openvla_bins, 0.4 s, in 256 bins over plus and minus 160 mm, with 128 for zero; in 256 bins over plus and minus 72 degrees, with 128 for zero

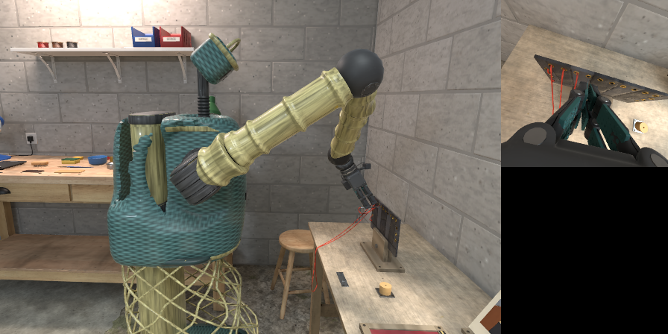R 470 139 1256, 56 81 16, -5 22 -97, 3. Base. Camera 1326, 0 -98 -22

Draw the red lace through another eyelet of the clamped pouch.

134 128 129 128 128 126 0 128 128 128
